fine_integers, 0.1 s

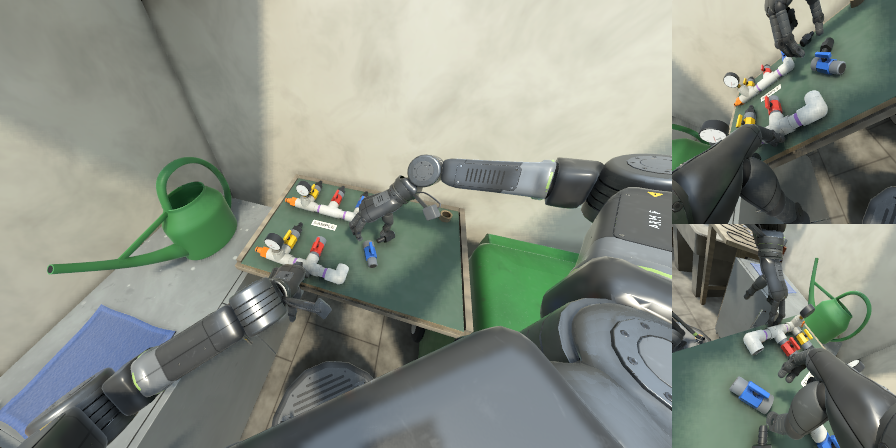R 392 -256 101, 0 0 -100, 25 97 0, 51, tips 15 14 124, 24 79 126, 7 80 126, -10 40 66, -22 39 60. L 319 -21 39, 0 0 -100, -88 48 0, 96, tips 15 12 123, 24 -105 125, 6 -106 125, -10 -40 66, -21 -39 60. Base. Head -20 49. Camera 65 -29 597, 61 -23 -76, -35 -94 0
39177,-25624,10054,4006,31119,-28,5051,1505,1406,12441,2422,7921,12575,682,7991,12566,-1016,4031,6574,-2157,3873,5988,31939,-2109,3912,16084,-26978,11,9600,1457,1166,12303,2356,-10452,12472,606,-10647,12520,-1001,-4042,6603,-2107,-3897,5958,0,0,0,-3570,8635

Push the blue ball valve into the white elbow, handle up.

38306,-25390,9097,4005,31122,-32,5070,1508,1389,12440,2420,7940,12576,679,7998,12563,-1021,4020,6569,-2127,3878,5999,31923,-2130,3919,16082,-26973,10,9600,1464,1149,12305,2319,-10590,12425,604,-10665,12517,-1004,-4041,6596,-2070,-3901,5976,-3,1,0,-3570,8635
